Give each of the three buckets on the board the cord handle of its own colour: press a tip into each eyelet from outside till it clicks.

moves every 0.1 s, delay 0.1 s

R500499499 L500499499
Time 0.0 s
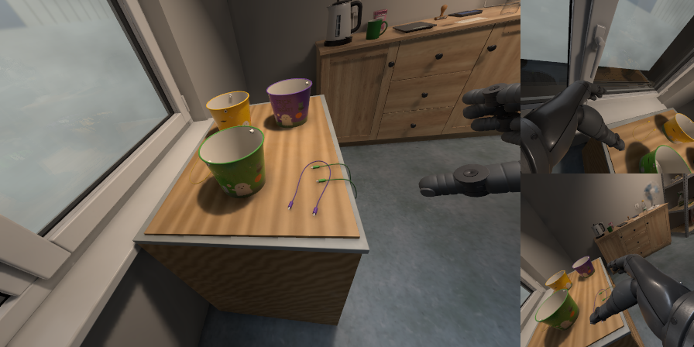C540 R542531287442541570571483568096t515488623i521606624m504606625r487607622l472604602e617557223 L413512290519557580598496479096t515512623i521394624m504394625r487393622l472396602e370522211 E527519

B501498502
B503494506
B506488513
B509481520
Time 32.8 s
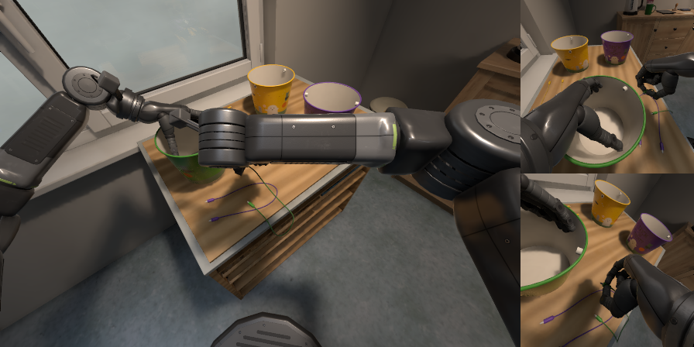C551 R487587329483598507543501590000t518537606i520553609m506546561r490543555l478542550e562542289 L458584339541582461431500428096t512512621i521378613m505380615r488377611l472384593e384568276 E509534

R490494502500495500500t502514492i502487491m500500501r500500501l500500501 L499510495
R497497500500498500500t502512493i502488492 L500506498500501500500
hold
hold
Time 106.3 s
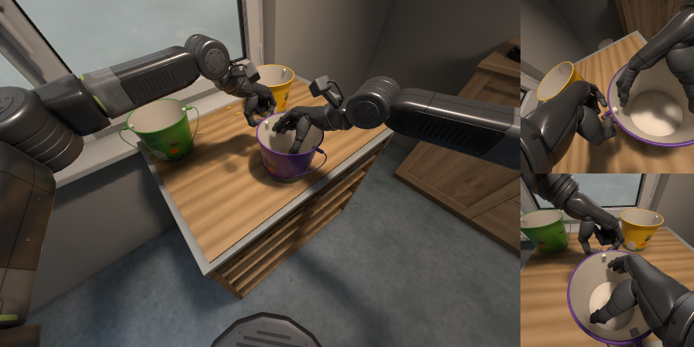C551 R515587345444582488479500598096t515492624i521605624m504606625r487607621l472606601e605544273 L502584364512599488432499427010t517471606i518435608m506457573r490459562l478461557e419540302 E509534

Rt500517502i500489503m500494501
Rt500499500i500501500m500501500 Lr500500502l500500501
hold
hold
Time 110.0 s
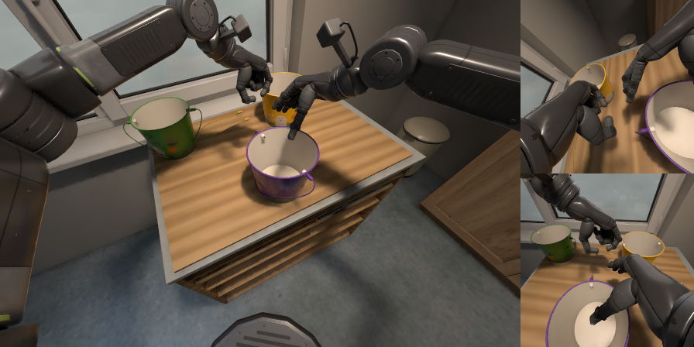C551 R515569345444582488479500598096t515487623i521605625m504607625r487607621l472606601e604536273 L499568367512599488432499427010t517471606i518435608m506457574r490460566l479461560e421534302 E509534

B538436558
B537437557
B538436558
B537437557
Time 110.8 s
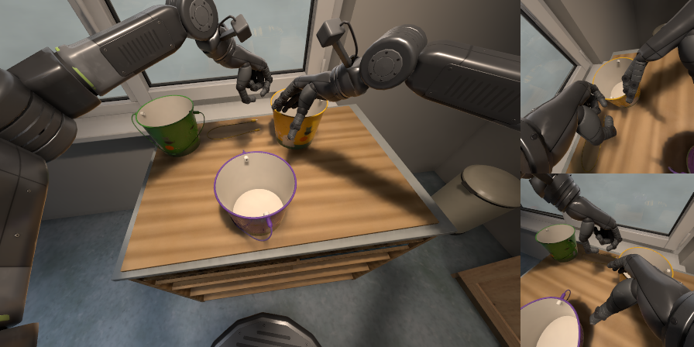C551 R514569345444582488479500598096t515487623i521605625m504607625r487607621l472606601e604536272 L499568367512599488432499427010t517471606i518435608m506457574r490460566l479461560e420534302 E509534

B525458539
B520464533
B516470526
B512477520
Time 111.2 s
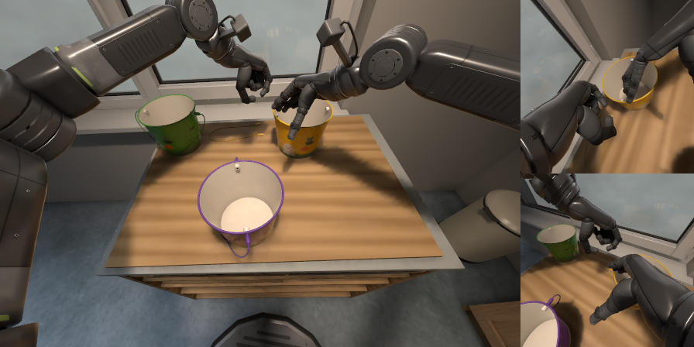C551 R514569345444582488479500598096t515487623i521605625m504607625r487607621l472606601e604536272 L499568367512599488432499427010t517471606i518435608m506457574r490460566l479461560e420534301 E509534

B508485513
hold
hold
hold
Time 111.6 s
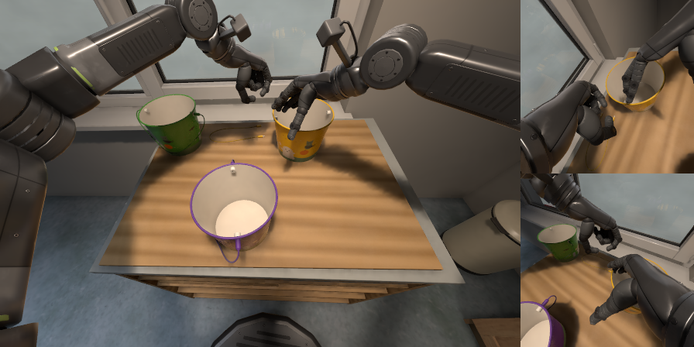C551 R514569345444582488479500598096t515487623i521605625m504607625r487607621l472606601e604536272 L499568367512599488432499427010t517471606i518435608m506457574r490460566l479461560e420534302 E509534

hold
hold
hold
hold
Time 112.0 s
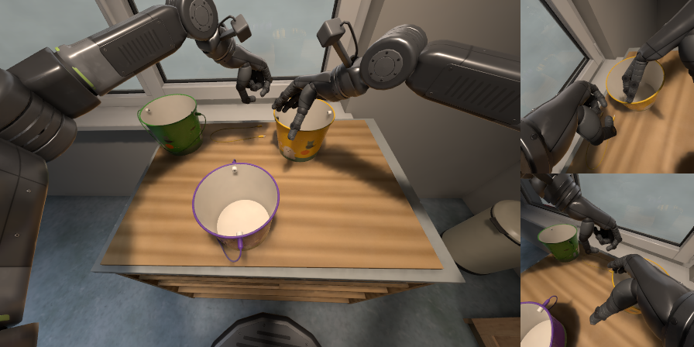C551 R515569345444582488479500598096t515487623i521605625m504607625r487607621l472606601e604536272 L499569367512599488432499427010t517471606i518435608m506457574r490460566l479461560e421534302 E509534

hold
R503498504500498500500 L498499502500496500500
R508498511500495500500 L497500506500491499500
R515498522500491500500 L495500511499484498500
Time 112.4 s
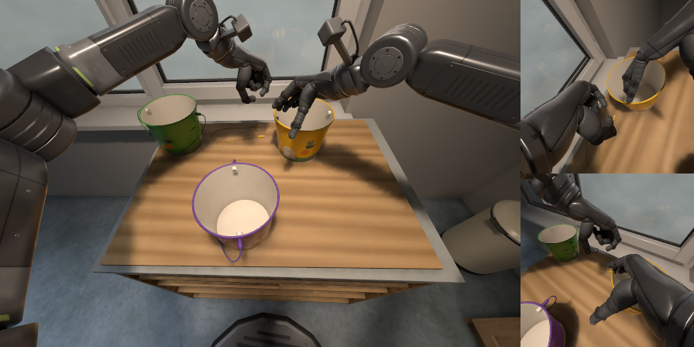C551 R516569347444582486477500597096t515487623i521605625m504607625r487607621l472606601e604538273 L499569368513599489436499423010t517471606i518435608m506457574r490460566l479461560e421534302 E509534

R519496530500488500500 L493501515499479498500
R522496535500487500500 L490501519499475498500
R521496534501487500500 L490502520499473497500
R517497526501489500500 L490501520500473497500e507492500
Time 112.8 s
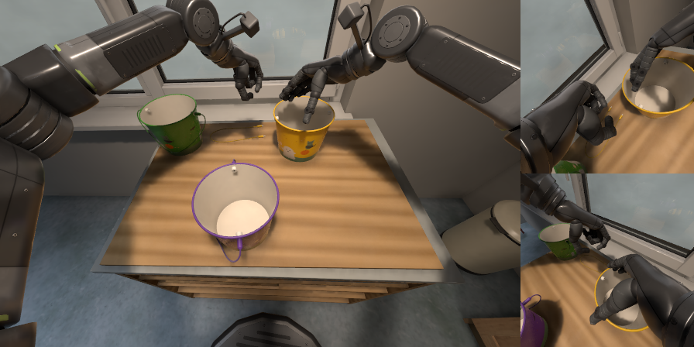C551 R524568360448582477460501592096t515487623i521605624m504607625r487607621l472606601e594544280 L495570376519598492464499407010t517471606i518435608m506457574r490460566l479461560e421532301 E509534

R512497516501493500500 L492500517500475497500
R507498507501497500500 L494499512500480498500
L496500508500487499500
R500499499500500500500 L498499504501493500500
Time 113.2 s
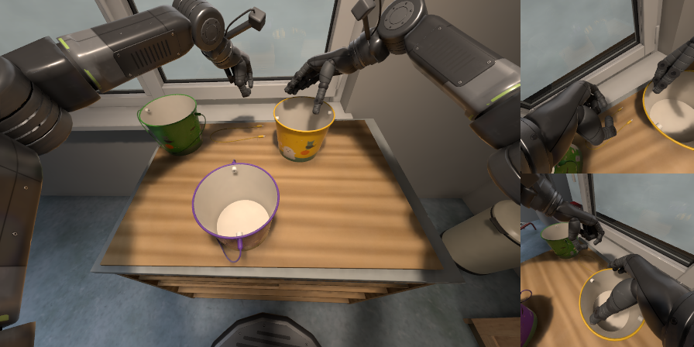C551 R528567365449582474454500589096t515487623i521605624m504607625r487607621l472606601e588544283 L493570382524597498491500400010t517471606i518435608m506457574r490460566l479461560e423530301 E509534

hold
L500499498500500500500
L500499498
hold
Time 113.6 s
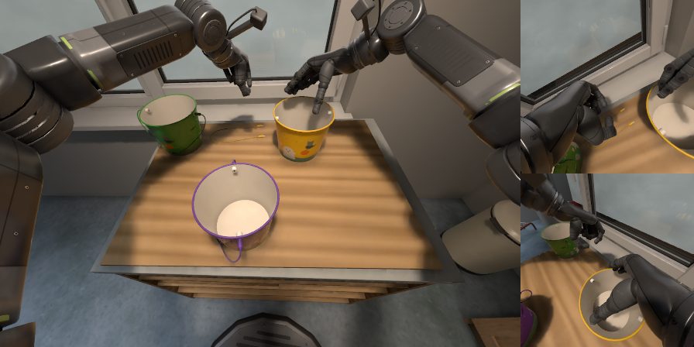C551 R528567365449582474454500589096t515487623i521605624m504607625r487607621l472606601e588544283 L493570383524597498493500400010t517471606i518435608m506457574r490460566l479461560e424530302 E509534

R501501499500499500500
R501505499500498500500
R500511499500496500500
R501518499501495500500
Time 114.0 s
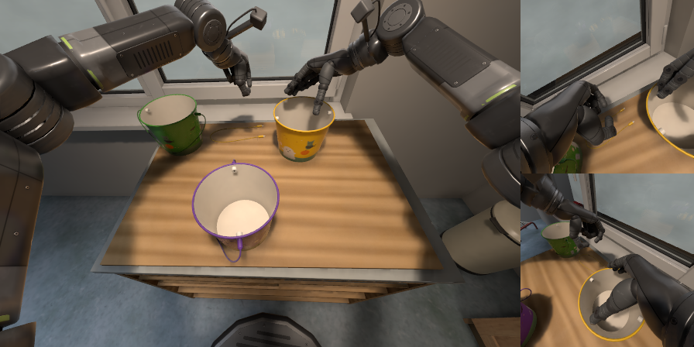C551 R528570365450582472452500588096t515487623i521605624m504607625r487607621l472606601e586545284 L493570383524597498493500400010t517471606i518435608m506457574r490460566l479461560e424530302 E509534

R501523499501495500500
R501525498
R500524498e498511502
R500523498500500500500
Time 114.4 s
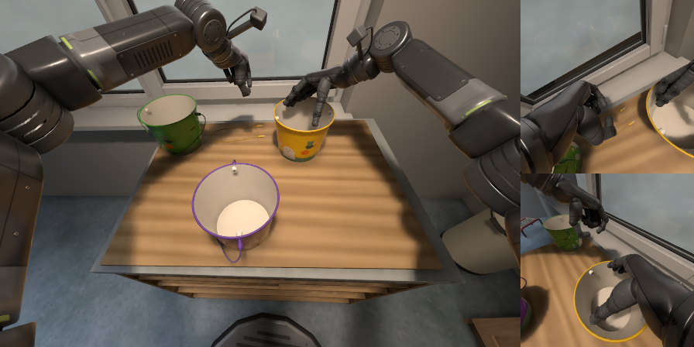C551 R528579365451582470448500585096t515487623i521605624m504607625r487607621l472606601e586551284 L493570382524597498493500400010t517471606i518435608m506457574r490460566l479461560e424530301 E509534

R500519498
R500513498
R500507499
hold
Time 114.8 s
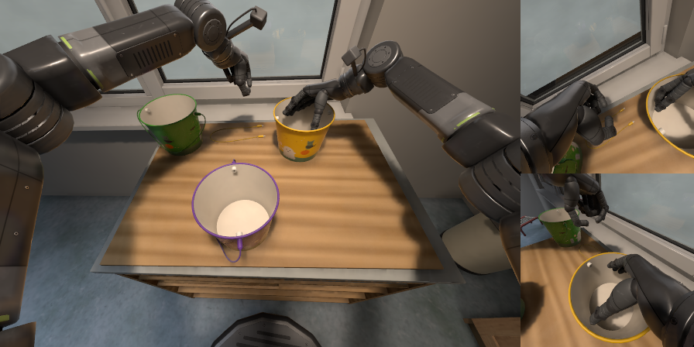C551 R528586365451582470448500585096t515487623i521605624m504607625r487607621l472606601e586554284 L493570382524597498493500400010t517471606i518435608m506457574r490460566l479461560e424530301 E509534

hold
L500499499
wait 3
Rt500495498i500505497m500503498r500504498l499503498
Rt500490495i500511494m500509495r500509495l500505496
Rt500487492i500515490m500512491r500513492l500510492
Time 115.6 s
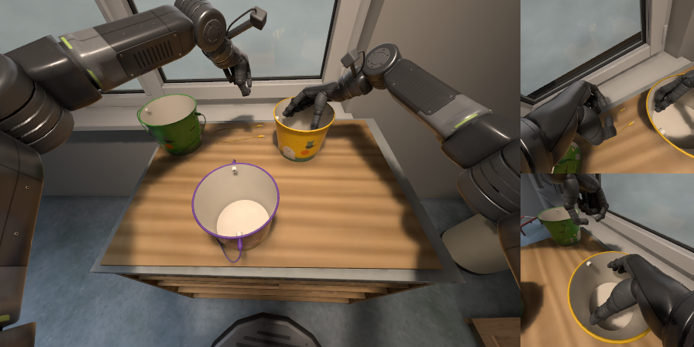C551 R528586365451582470448500585096t515485622i521606624m504609624r487609620l472607601e586554284 L493570383524597498493500400010t517471606i518435608m506457574r490460566l479461560e424530301 E509534

Rt503486491i500517489m500512491r500514490l499513489
Rt501487491i500507494m500513491
Rt502482489i500509493m500513492r500509493l498509492
Rt499477486i501507494m500512493r500507495l498508492
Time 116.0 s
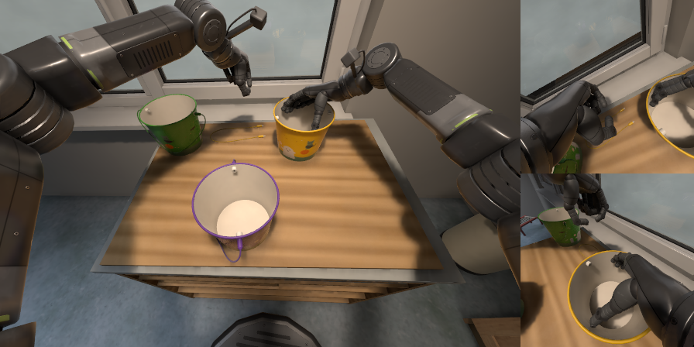C551 R528586365451582470448500585096t514486621i521620615m504618616r488621612l473615594e586554284 L493570383524597498493500400010t517471606i518435608m506457574r490460566l479461560e424530302 E509534

Rt501474483i501507494m500513493r500508495l498508492
Rt501471480m500514493r500508495l497508492
Rt506467477i501507496m500515493r500508495l497509491
Rt505465474i501507496m499515492r499508495
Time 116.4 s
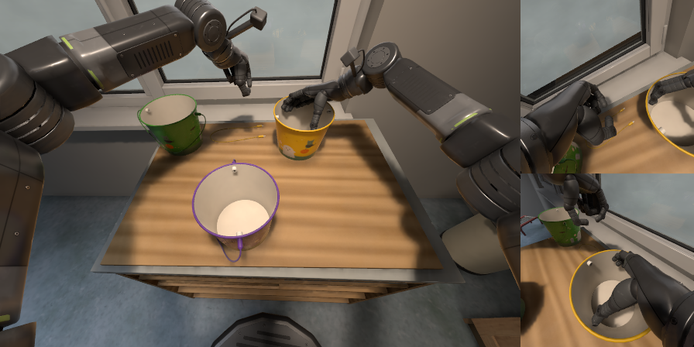C551 R528586365451582470448500585096t511487621i521622612m504620615r488623611l472617593e586553284 L493570383524597498493500400010t517471606i518435608m506457574r490460566l479461560e424530302 E509534

Rt503481489i501500501m500506497r499504498l498506494
Rt503492496i500496503m500502499r499502499l499504496
R501501499m500501500
R501502499t503489494i500498501m500503499
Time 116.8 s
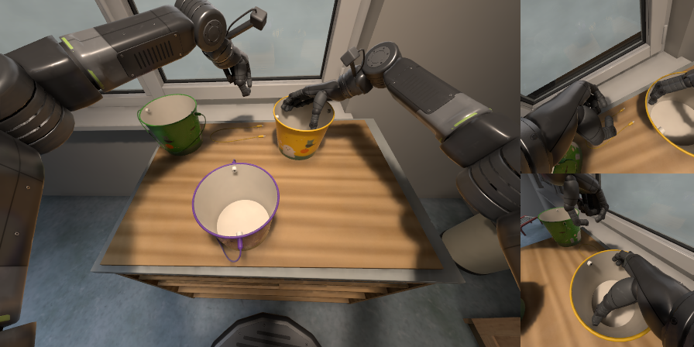C551 R528586365451582470448500585096t513488623i521621613m504620614r488624610l472617592e585554284 L493570383524597498493500400010t517471606i518435608m506457574r490460566l479461560e424530302 E509534

R500501498t502487493i500501499r500501499
R500501498t502486494i500502499
Rt502485494i500503499m500503499
R500502498t502484493
